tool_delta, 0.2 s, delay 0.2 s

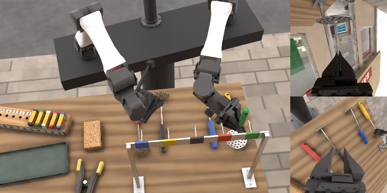R -36 1094 711, 45 88 13, 74 -28 -62, 32. L 228 1053 556, 70 21 -68, 70 -9 71, 3. Camera 1228, -6 83 56, 100 8 0

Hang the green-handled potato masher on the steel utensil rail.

L503500502500501501497
